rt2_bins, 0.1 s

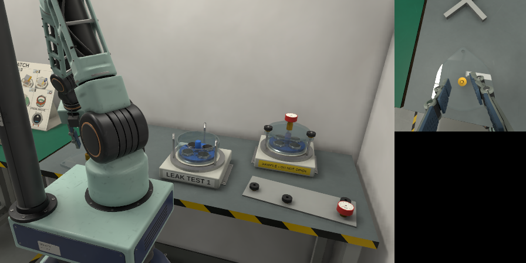R 364 335 932, 35 14 -93, 38 -93 0, 45. Base. Camera -475 -323 1437, 87 25 -41, 29 -96 3

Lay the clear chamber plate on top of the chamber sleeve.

0 128 128 128 128 127 128 173 128 128 128
